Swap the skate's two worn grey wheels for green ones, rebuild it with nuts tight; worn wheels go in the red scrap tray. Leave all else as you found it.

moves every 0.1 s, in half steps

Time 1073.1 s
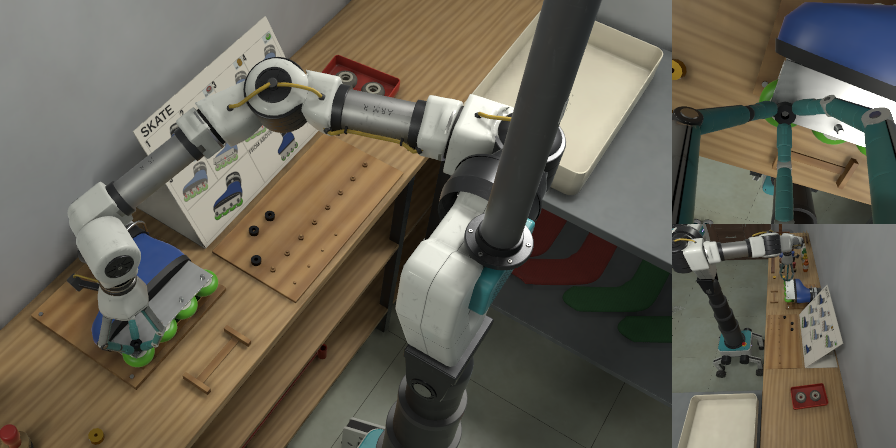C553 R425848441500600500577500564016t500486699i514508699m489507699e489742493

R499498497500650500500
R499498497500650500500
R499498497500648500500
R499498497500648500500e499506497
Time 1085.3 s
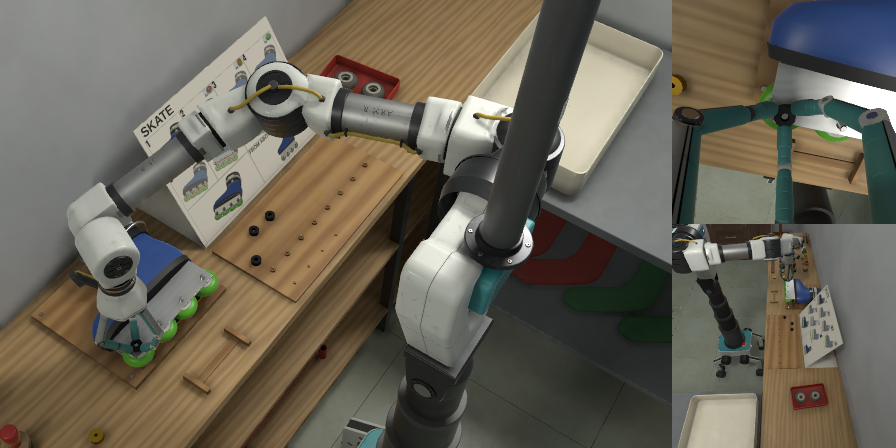C553 R424849441500600500584500554016t500487699i513507699m487508700e490745493

R504498498500648500500
R502498497500650500500
R502498497500650500500
R502498497500648500500
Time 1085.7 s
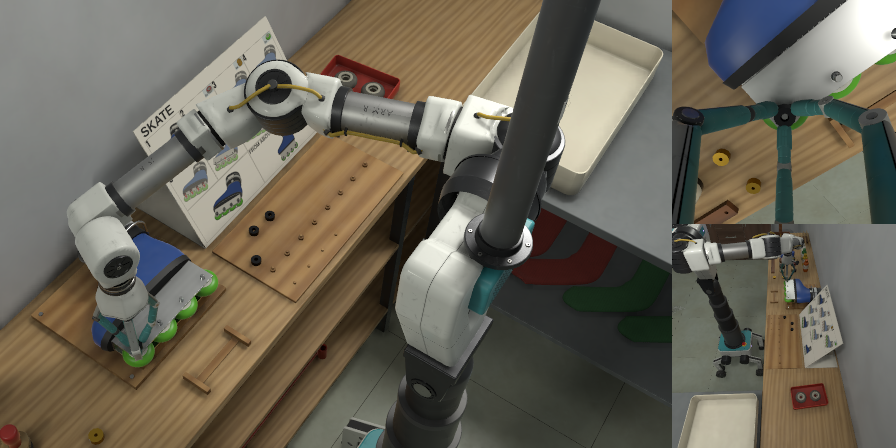C553 R424849441500600500595500469016t500487699i512507699m487508700e490743493

R503498495500648500500t500509497i483498494m515489493
R503498495500648500500
R501498494500648500500
R500496496500648500500
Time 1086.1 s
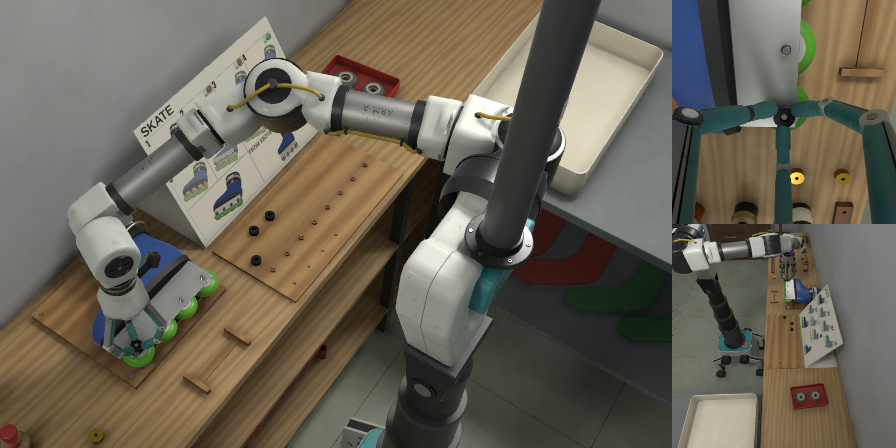C553 R425849441500600500536500407016t500486699i511508699m486507700e489742492

R500496496499648502500t500507498i488498497m512493496
R499498495499650502500t500503499i496499499m504498499e496484491
R499498495500634500500t500499500i501500500m499500500
R498498496500550500500t500499500i501501500m499500500
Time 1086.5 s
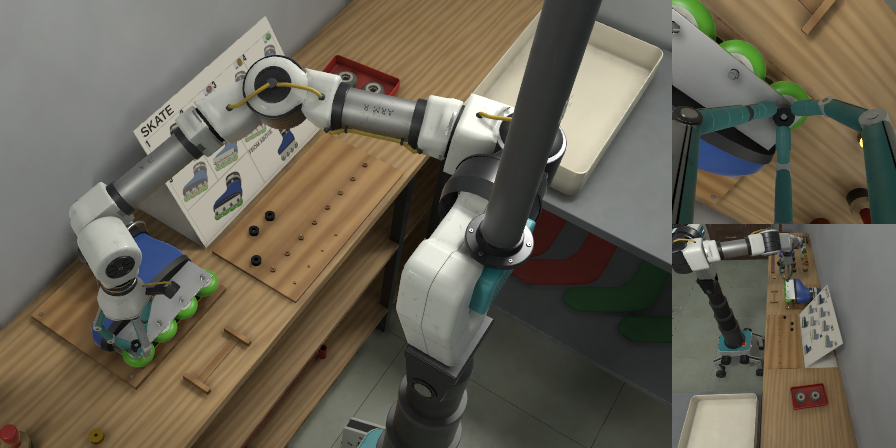C553 R425849441500600500451500413018t500485699i513507700m486507700e489739491

R499498497500454500500t500499500i501502500m498501500
R501498498500384500500t500499500i501502500m498501500
R501498498500358500500t500498500i502502500m497502500
R501498498502352501500
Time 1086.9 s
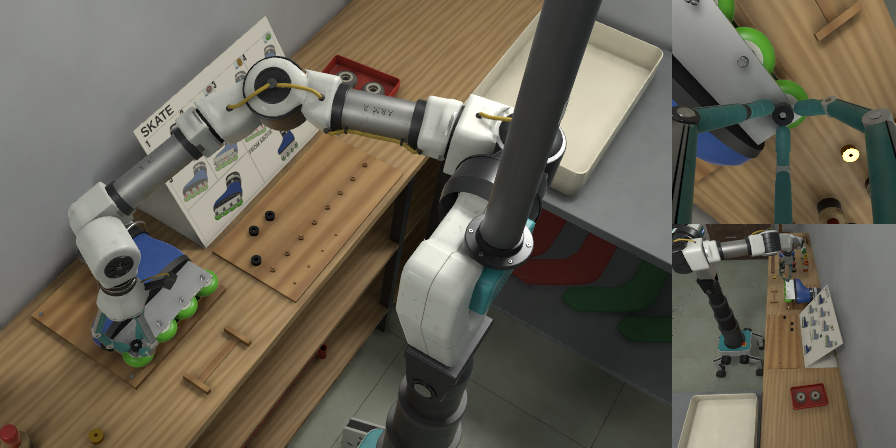C553 R424849441500600500493500400023t500482700i515510700m483508700e489740492

R501500498502352501500
R501498498502352501500t500499500i501500500
R501498498501352498500i501499500
R501498498503352499500i501499500
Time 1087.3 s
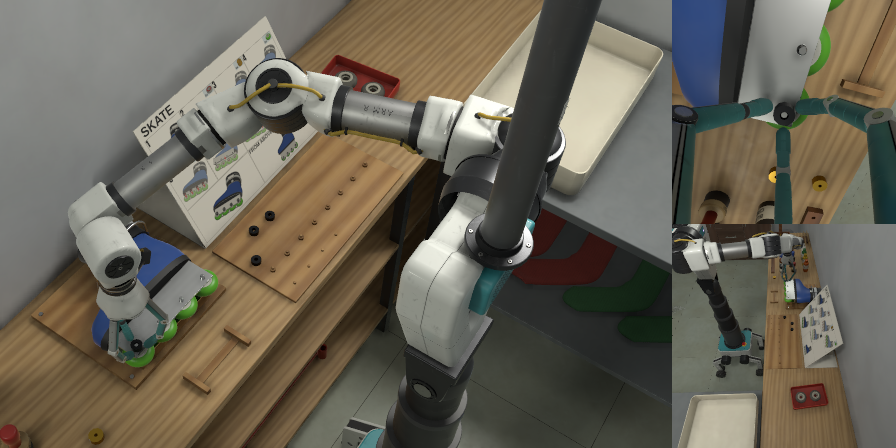C553 R424849441500600500573500432026t500481700i516510700m482509700e490743493

R502500497500352500500m501501500
R502498497500352500500i501500500
R501498498500352500500
R500498500502352501500
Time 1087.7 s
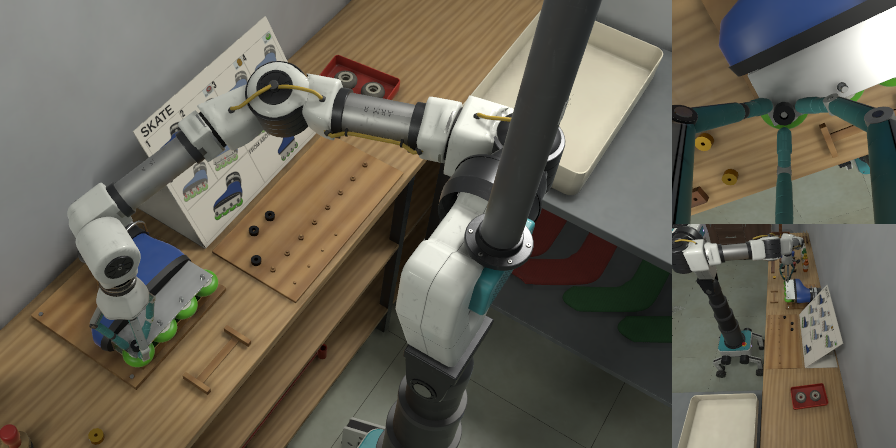C553 R425849441500600500599500514027t500480700i517510700m483510700e490745493

R499498497502350501500e502508501
R501498498500350500500
R502498497500352500500
R501498498500352500500
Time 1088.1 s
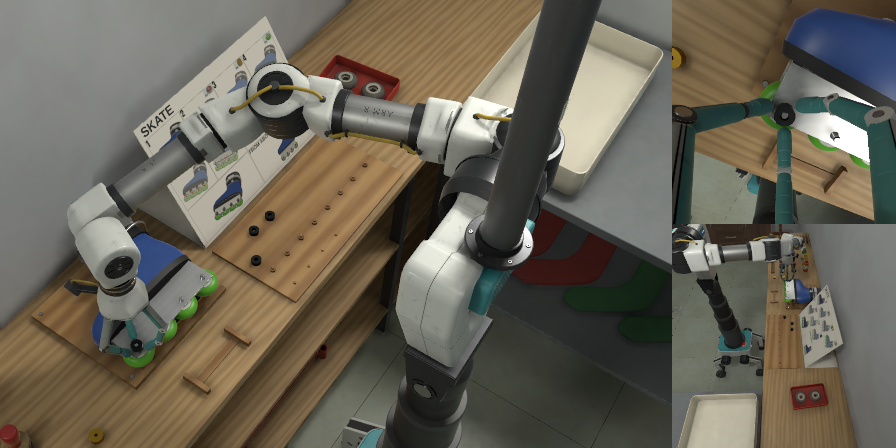C553 R424849441500600500551500586027t500480700i517510700m483510700e490746494

R501498498500352500500
R501498498500352500500
R501498498502352501500e498502496
R501498498502352501500
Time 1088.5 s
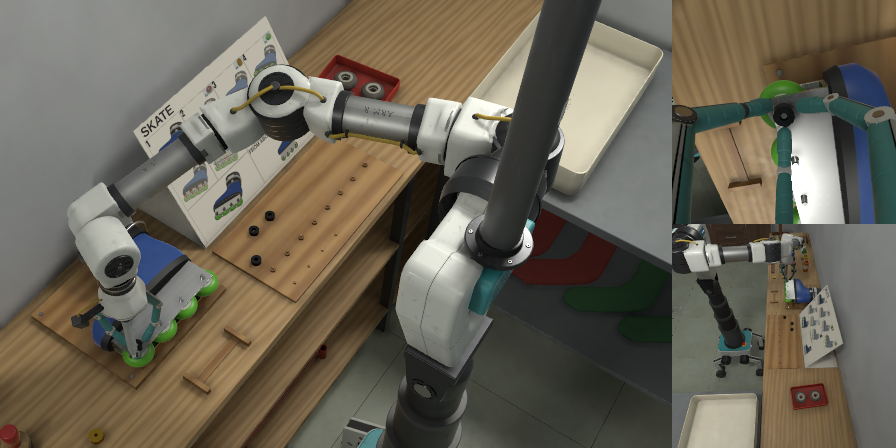C553 R424849441500600500465500594027t500480700i517510700m483510700e490748495

R502498497502350501500
R502498497501350498500
R501498498501352498500t500503500i497498500m503498500
R499498497501352498500t500505500i495497500m505497500
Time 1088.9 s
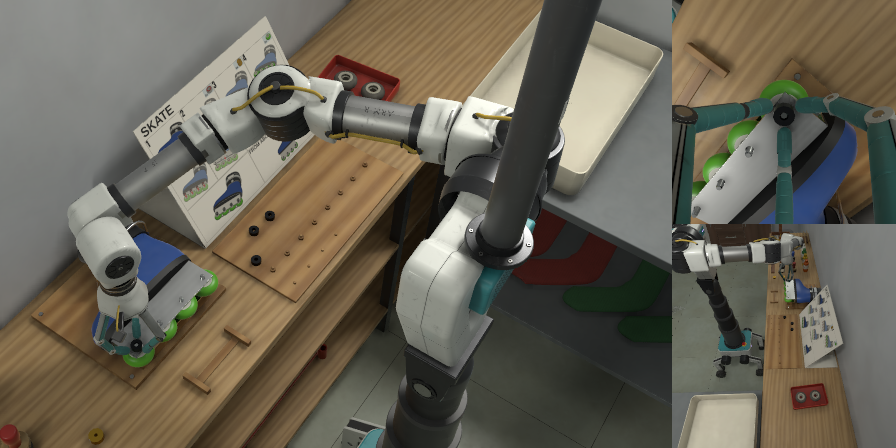C553 R424849441500600500405500532025t500481700i517509700m484510700e490748494

R501500498500360500500t500505500i495497500m505497500
R501498498500400500500t500505500i495497500m505497500
R501498498t500503499i497498499m504498499
Rt500507497i491495496m509495496
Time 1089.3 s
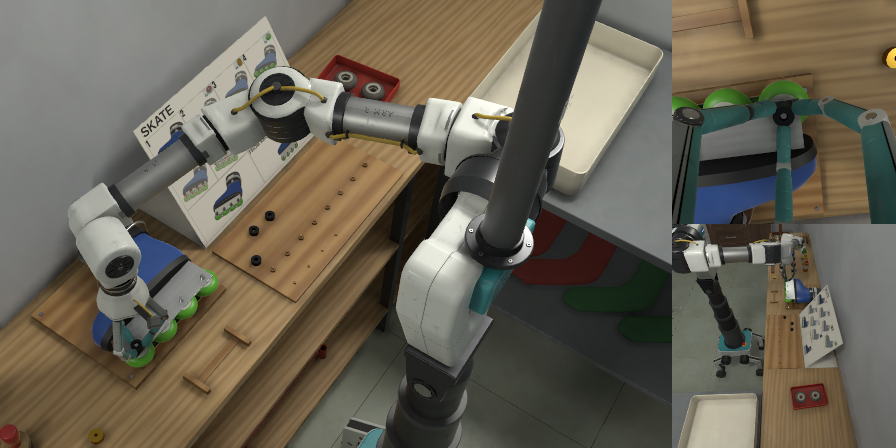C553 R425849441500600500405500468018t500485700i513508701m486508701e491749495

Rt500511496i486492494m514492494
Rt500512496i486491494m515492494
R501498498500508500500
R501498498500548500500t500511496m515493494
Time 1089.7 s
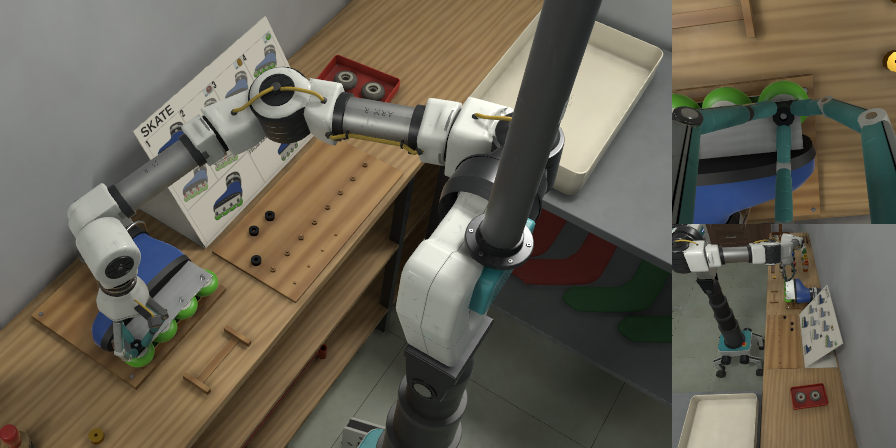C553 R425849441500600500405500468016t500486699i512507699m487507700e491749495

R501498498500596500500
R501498498500632500500
R499498497500646500500t500507498i489497496m509492496
R499498497500648500500t500508498i487497496m510491496e495490492
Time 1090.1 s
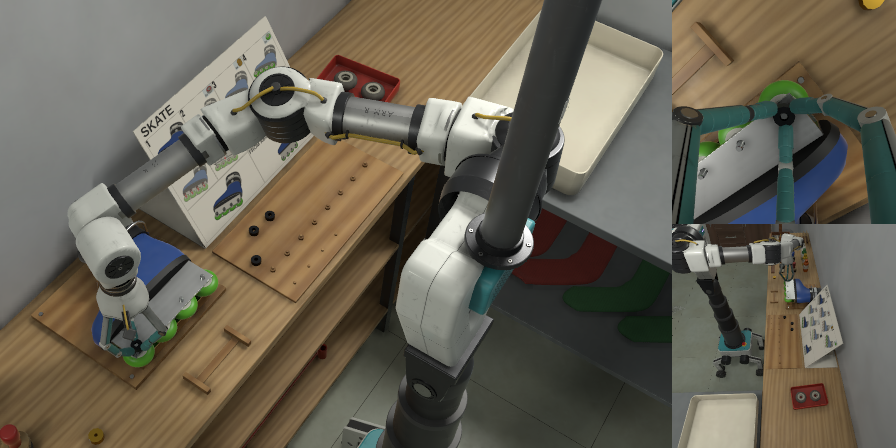C553 R424849441500600500406500533016t500486699i514505699m489509700e491749495

R499498497500648500500t500509497i485496495m511490495
R501498498500648500500t500511496i484495494m513490494
R502498497500648500500
R501498498500648500500m514491494
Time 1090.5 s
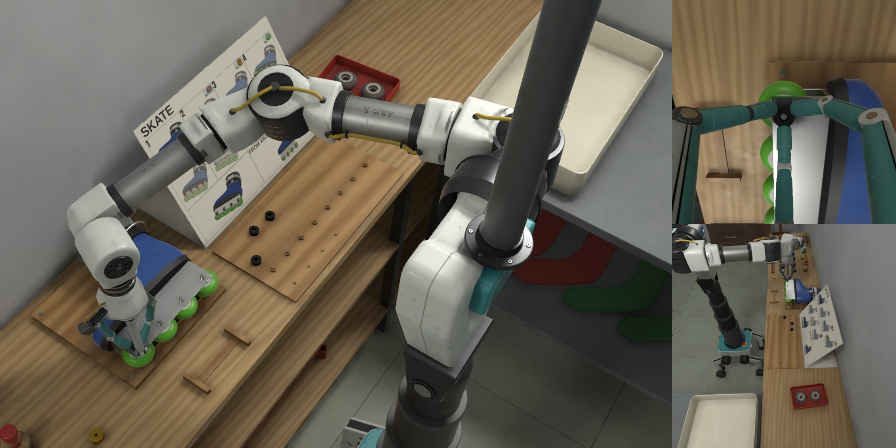C553 R424849441500600500466500594016t500486699i512507699m487508700e490747494

R501498498502648501500t500510497
R501498498502650501500
R502498497500650500500
R502498497499650502500
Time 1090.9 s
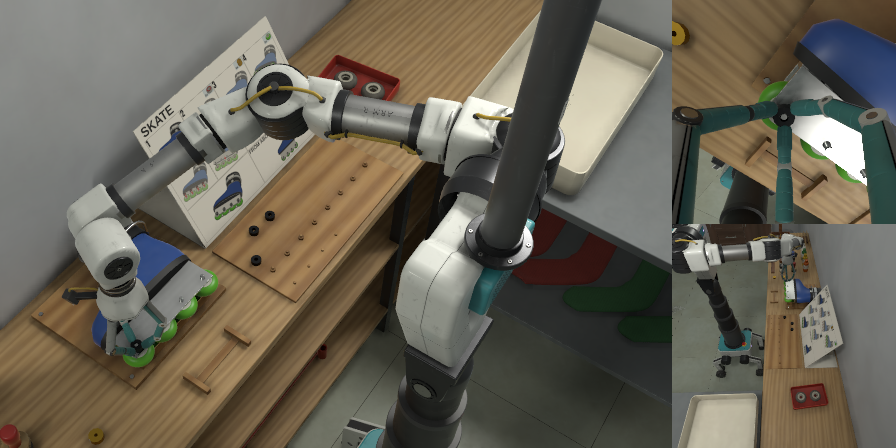C553 R424849441500600500552500585016t500486699i512507699m488508700e490746493

R502498497499648502500
R502498497500648500500
R502498497500648500500
R502498497500648500500e499488495
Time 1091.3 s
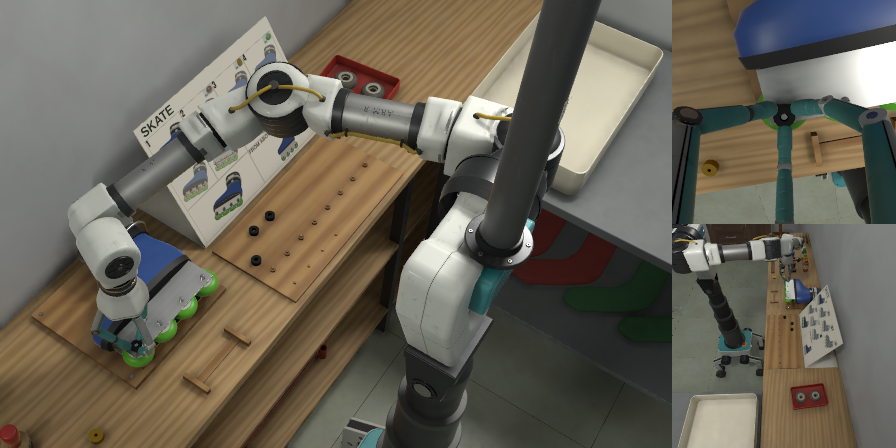C553 R424849441500600500599500513016t500486699i513507699m488508699e490745493

R502498497500648500500
R502498497500648500500
R500498496500650500500i484495494m514490494
R500498496500650500500
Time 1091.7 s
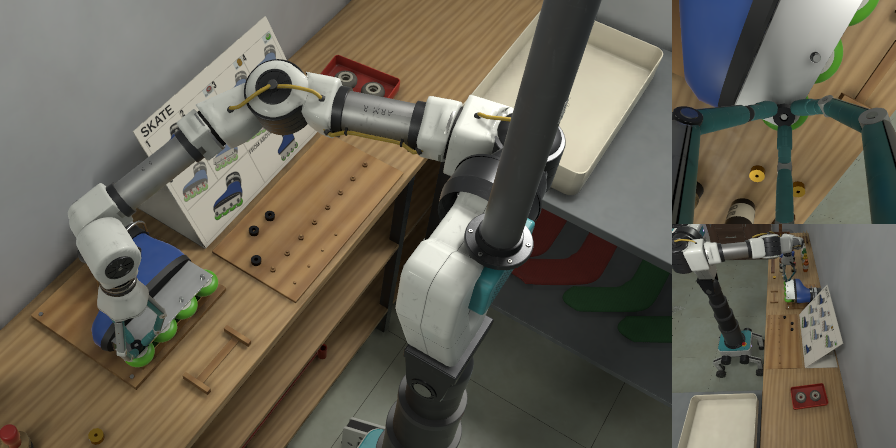C553 R424849441500600500572500431016t500486699i513507699m488508699e489743493

R500498496500650500500
R500498496500648500500
R499498497500648500500t500507498i488497496m510492496
R499500497499648502500t500503499i496499499m504498499
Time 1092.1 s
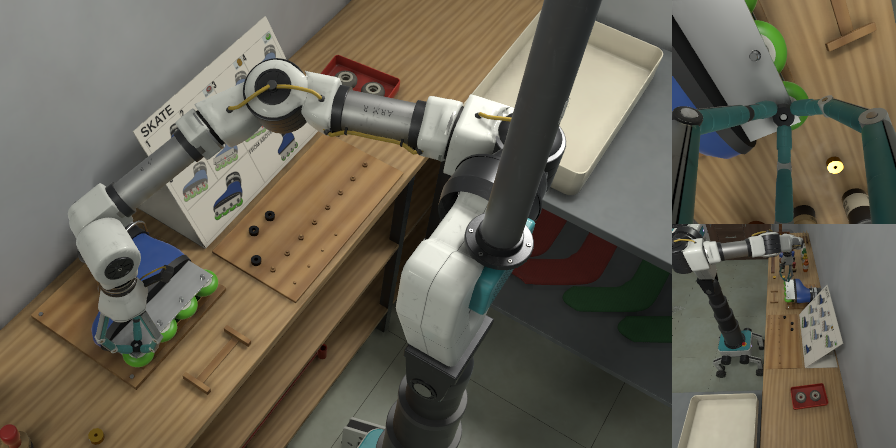C553 R425849441500600500492500400016t500486699i512507699m487507699e489741492

R499500497499632502500t500499500i501500500m500501500e499486495
R499500497500550500500t500499500i501501500m499501500
R501500498500454500500t500499500i501502500m498501500
R501498498501384498500t500498500i501502500m497501500
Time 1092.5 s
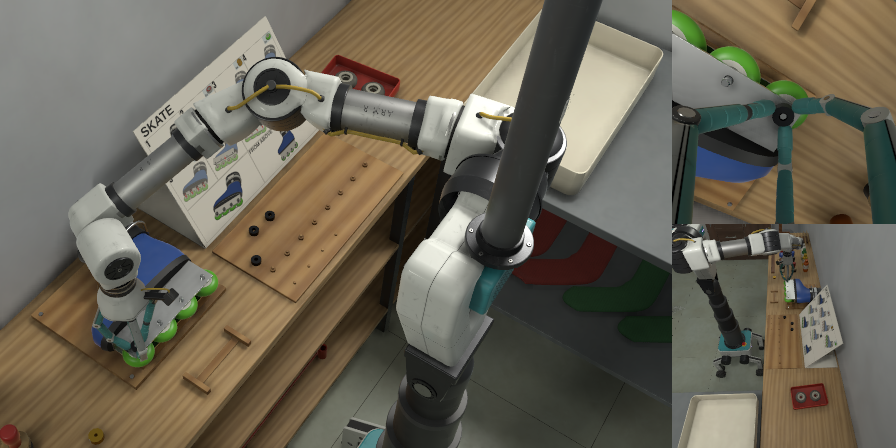C553 R424849441500600500453500412020t500483699i515508699m487509700e489740491

R501498498500358500500t500498500i502501500m497501500
R501498498500354500500
R501498498500352500500i501501500
R501498498502352501500t500499500i501501500m499500500
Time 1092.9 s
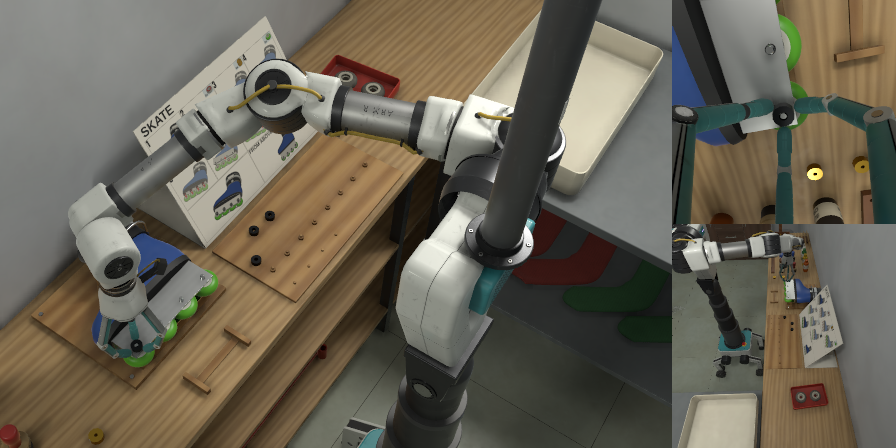C553 R424849441500600500536500407025t500481699i517509699m484510700e489742492

R501498498502352501500
R502500497502352501500
R501498498500352500500
R501498498500350500500
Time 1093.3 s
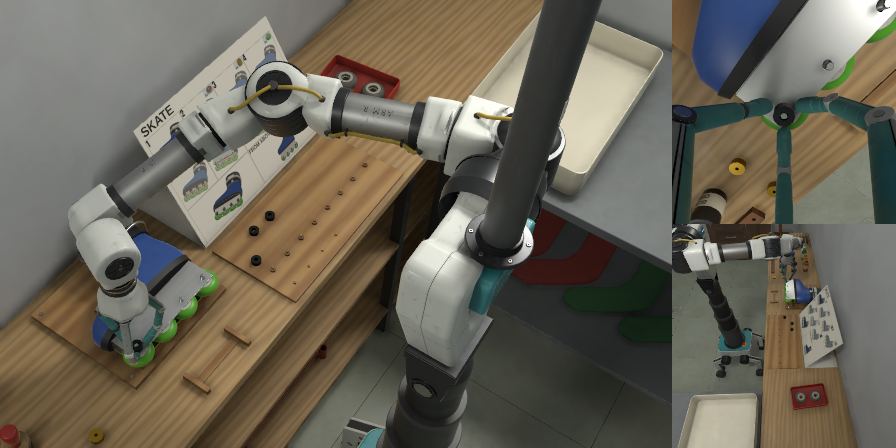C553 R424849441500600500595500470027t500481699i517510700m483510700e490745493

R501498498502352501500
R501498498502352501500
R502498497502352501500
R501498498500352500500
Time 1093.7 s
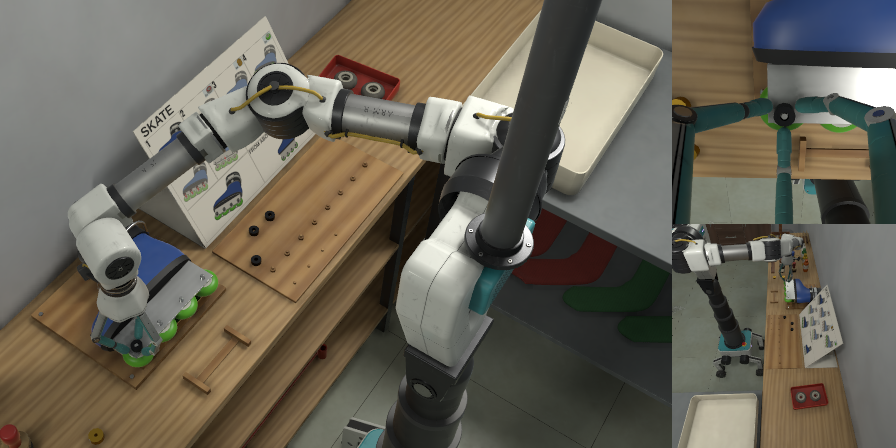C553 R424849441500600500583500555027t500481699i517510700m483510700e490746494

R501498498500350500500e500506500
R501498498500352500500
R501498498502352501500
R500498496502352501500
